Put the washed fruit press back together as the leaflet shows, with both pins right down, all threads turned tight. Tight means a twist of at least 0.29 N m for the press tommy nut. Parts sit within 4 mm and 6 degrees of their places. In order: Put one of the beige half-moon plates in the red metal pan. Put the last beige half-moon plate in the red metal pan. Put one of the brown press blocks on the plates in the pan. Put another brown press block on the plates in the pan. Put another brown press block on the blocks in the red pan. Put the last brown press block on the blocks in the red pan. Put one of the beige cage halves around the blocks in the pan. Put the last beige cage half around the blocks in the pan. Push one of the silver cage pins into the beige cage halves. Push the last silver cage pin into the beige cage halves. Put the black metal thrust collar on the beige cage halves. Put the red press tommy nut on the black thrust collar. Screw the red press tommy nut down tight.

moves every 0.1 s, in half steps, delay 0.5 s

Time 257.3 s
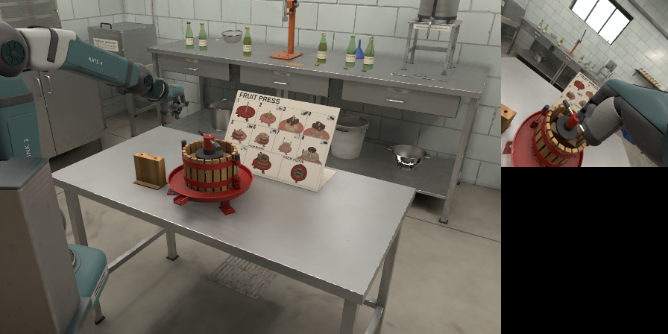C526 R449597540509594534548466581000t521544580i517548625m506544575e399529423

Ri500502501
R500500500i500502501
hold
hold
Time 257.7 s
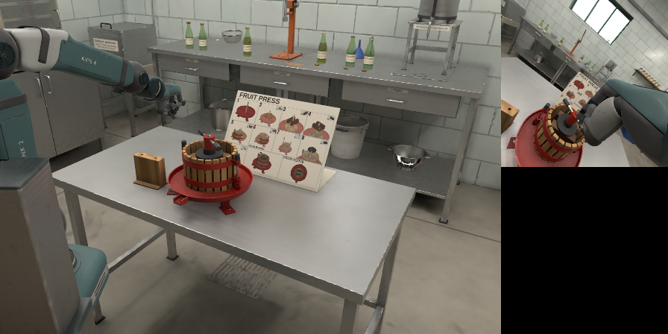C526 R448596537509594534548466581000t521544580i517547624m506544575e397529419

Ri499501500
Rt500501508i499509503m500500504
Rt498492529i499528505m499504522
Rt496468543i500546503m498526543
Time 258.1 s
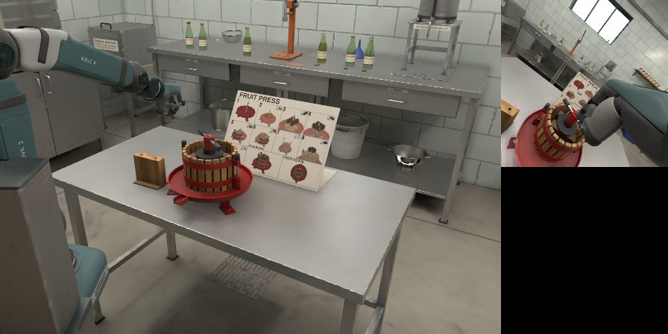C526 R448596537509594534548466581000t521544580i518547624m506544575e396529418

Rt495449535i502545500m499552545
Rt496453517i502534496m499553529
Rt498469501i502519495m499539509
Ri503510497m500520500
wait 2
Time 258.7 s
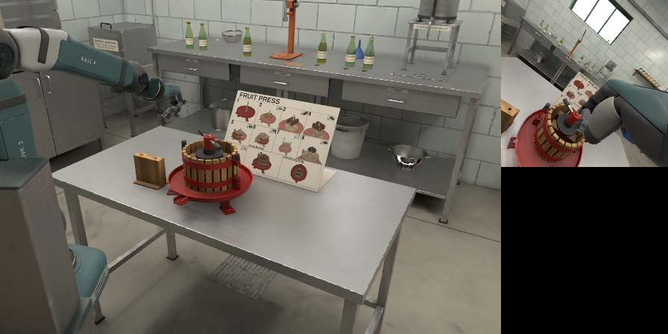C526 R448596537509594534548466581006t519538607i516571629m505547597e396529418

hold
Rt500499500
hold
hold
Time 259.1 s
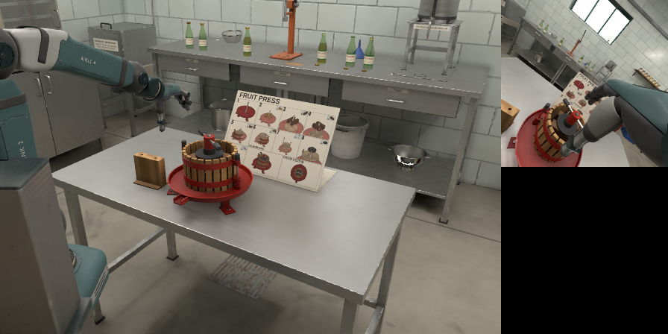C526 R448596537509594534548466581096t515490624i519604624m504602626e396529418

hold
hold
hold
hold
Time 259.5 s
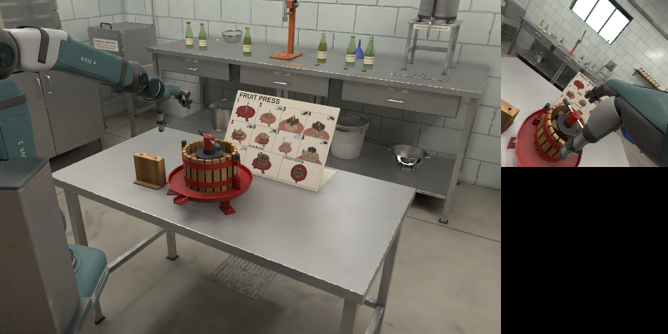C526 R448596537509594534548466581096t515488623i521606624m504606625e396529418

hold
hold
hold
hold
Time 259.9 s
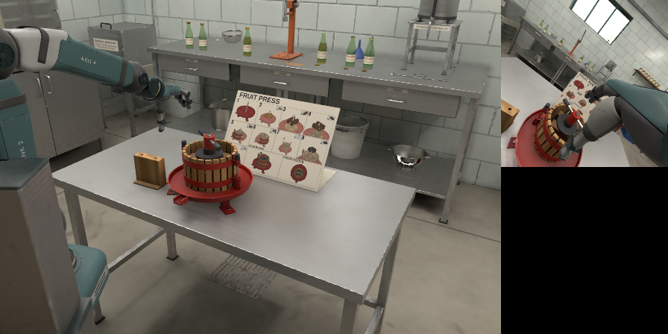C526 R448596537509594534548466581096t515488623i521606624m504606625e396529418

done
